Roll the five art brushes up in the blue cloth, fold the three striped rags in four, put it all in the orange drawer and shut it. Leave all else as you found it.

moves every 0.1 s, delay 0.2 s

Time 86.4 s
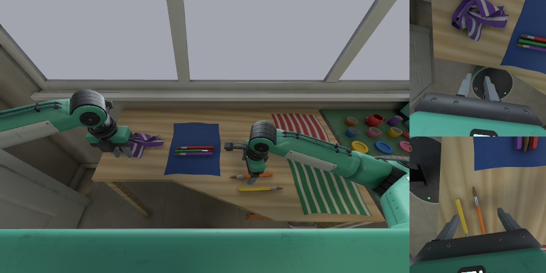C552 R546650323499600500495500600092e632605294 L430624328500600500600500501030e349566282 E500552

R513512492
R512514493
R510514494
R508513495
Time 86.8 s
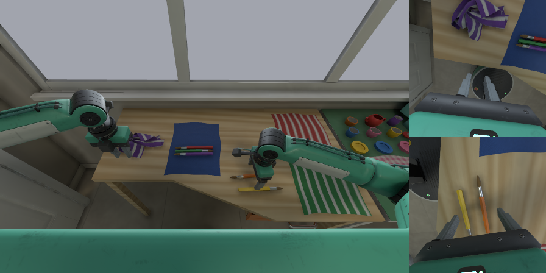C552 R551655320499600500494500600092e637604288 L430624328500600500600500501030e349566282 E500552

R505510496
R504506497
hold
hold
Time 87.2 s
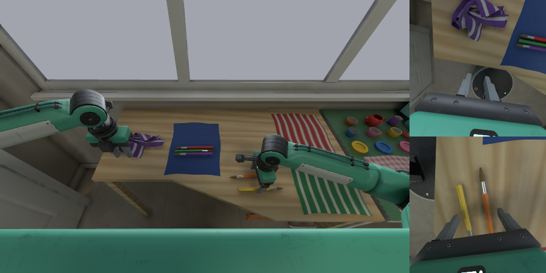C552 R553659319499600500494500600092e639604285 L430624328500600500600500501030e349566282 E500552

hold
R500502500
R500505500500500500496
R500508499
R500509499
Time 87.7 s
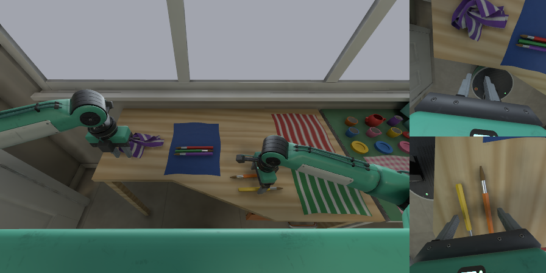C552 R553660319499600500494500600091e639604285 L430624328500600500600500501030e349566282 E500552

R500508499
R500506499
hold
hold
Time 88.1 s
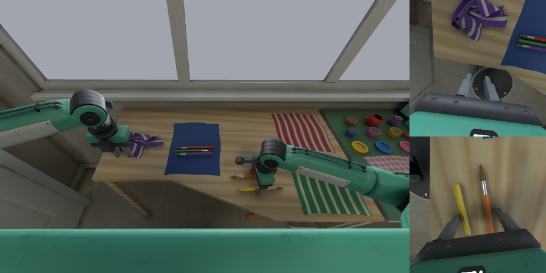C552 R553663319499600499494501600088e639605284 L430624328500600500600500501030e349566282 E500552

hold
R500499499501500500496
hold
R500500499500500500496
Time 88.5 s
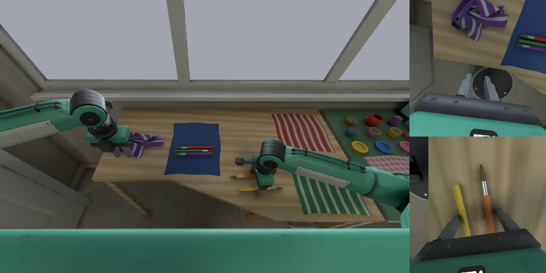C552 R553664319499600500494500600084e639605284 L430624328500600500600500501030e349566282 E500552

hold
hold
hold
R501499499500500500496
hold
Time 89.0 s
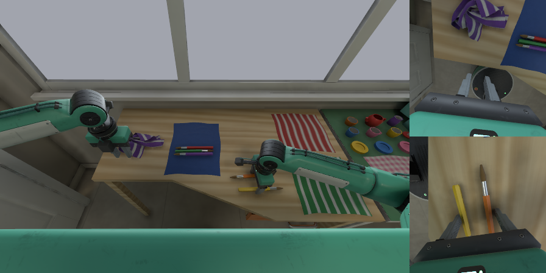C552 R553664319499600500494500600080e639606284 L430624328500600500600500501030e349566282 E500552

R500499499500500500496
hold
hold
hold
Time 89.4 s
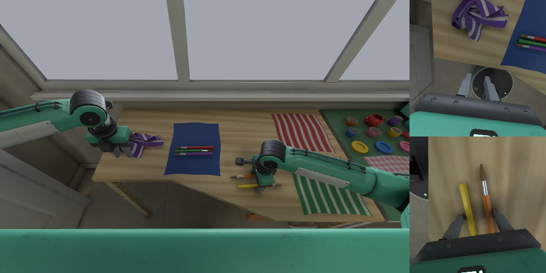C552 R553664319500600500494500600072e639605284 L430624328500600500600500501030e349566282 E500552

R501499500500500500496
hold
R500500499501500500496
R500500499
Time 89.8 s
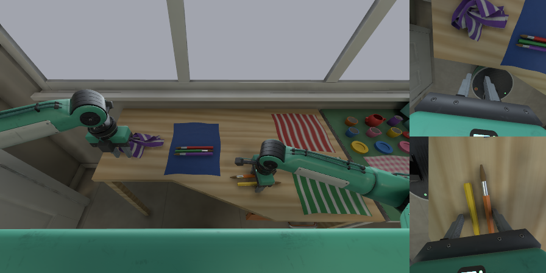C552 R553664319500600500494500600068e639605284 L430624328500600500600500501030e349566282 E500552

hold
hold
R500499499500500500496
hold
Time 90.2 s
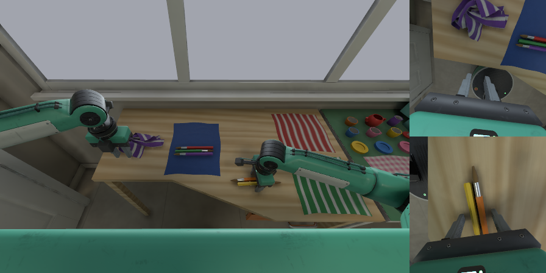C552 R553664319500600500494500600064e639605284 L430624328500600500600500501030e349566282 E500552

R500499499500500500496
hold
R500499499500500500496
hold
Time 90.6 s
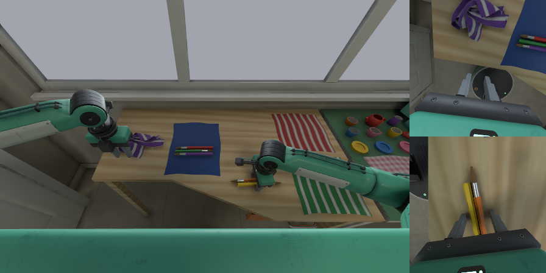C552 R553664319500600500494500600056e639605284 L430624328500600500600500501030e349566282 E500552

R500500499500500500496
hold
R500500500500500500496
R500499500
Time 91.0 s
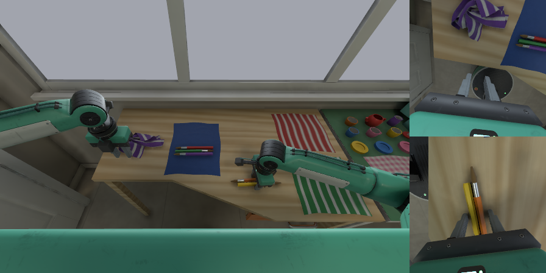C552 R553664319500600500494500600048e639606284 L430624328500600500600500501030e349566282 E500552

R501499499500500500496
R501499499
R500499499500500500496
hold
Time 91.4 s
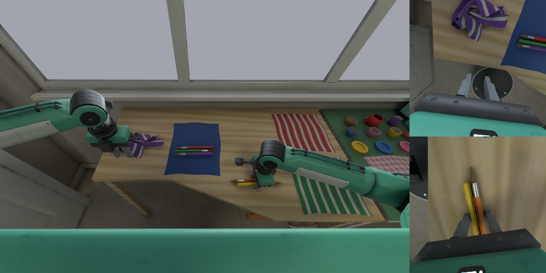C552 R553664319500600500494500600040e639605284 L430624328500600500600500501030e349566282 E500552

R500499499500500500496
hold
R501500499500500500496
hold
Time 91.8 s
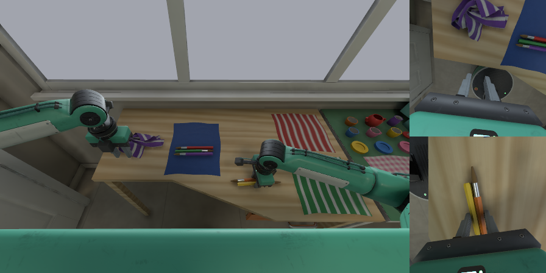C552 R553664319500600500494500600032e639605284 L430624328500600500600500501030e349566282 E500552

hold
hold
R500500499500500500496
hold
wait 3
